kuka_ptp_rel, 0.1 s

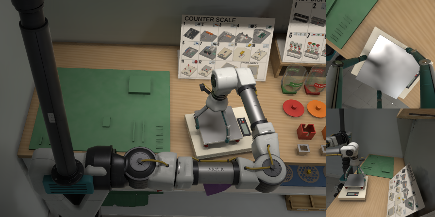R joints 106 97 -92 108 -89 96 -89, 392 -491 873, 1 0 -100, 19 -98 0, 150, tips 0 -54 201, 84 44 200, -84 43 200. Torso joints 245. Base. Camera -463 -222 2161, 59 -5 -81, -2 -100 5

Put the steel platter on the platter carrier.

GRIP(134.8)
